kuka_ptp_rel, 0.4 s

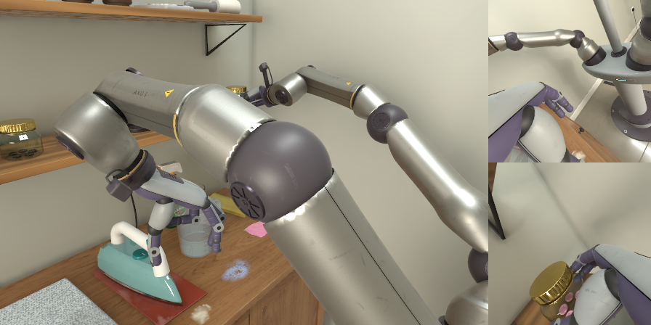R joints 5 43 34 132 -31 -75, 812 -379 400, 90 25 -36, 27 -96 1, 71, tips 17 6 137, 26 93 138, 6 93 138, -11 28 70. L joints -8 28 64 16 101 -104, 448 215 269, 2 -1 -100, 43 90 0, 84, tips 17 -1 137, 27 -101 138, 6 -102 138, -11 -30 88. Camera 61 556 603, 58 -74 -33, -79 -61 0

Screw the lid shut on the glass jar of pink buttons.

R: PTP_REL {A1 0.34, A2 5.81, A3 -10.82, A4 6.01, A5 -3.33, A6 -7.01}
R: GRIP(55.7)
